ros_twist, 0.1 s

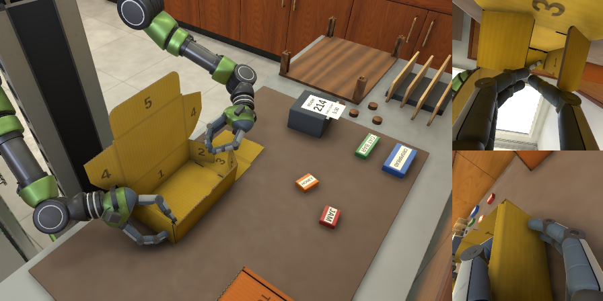R 554 -45 50, 72 53 -45, 17 -76 -62, 24, tips 0 -24 144, 12 9 142, -12 24 145. L 459 180 93, 16 -95 -26, 96 21 -16, 0, tips 0 9 145, 12 -6 144, -12 -11 147. Base. Camera 996 -258 733, -54 49 -68, 67 74 0

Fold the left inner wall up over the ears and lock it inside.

right_twist: {linear: {x: 0.002, y: 0.000, z: -0.009}, angular: {x: 0.00, y: 0.00, z: 0.00}}
right_gripper: {position: 0.009}
right_thumb: {thumb_x: 0.000, thumb_y: 0.000, thumb_z: 0.000}
right_index: {index_x: 0.000, index_y: 0.000, index_z: 0.000}
right_middle: {middle_x: 0.000, middle_y: 0.000, middle_z: 0.000}
left_twist: {linear: {x: 0.000, y: 0.000, z: 0.000}, angular: {x: 0.00, y: 0.00, z: 0.00}}
left_gripper: {position: 0.006}
left_thumb: {thumb_x: 0.000, thumb_y: 0.000, thumb_z: 0.000}
left_index: {index_x: 0.000, index_y: 0.000, index_z: 0.000}
left_middle: {middle_x: 0.000, middle_y: 0.000, middle_z: 0.000}
cmd_vel: {linear: {x: 0.000, y: 0.000}, angular: {z: 0.00}}
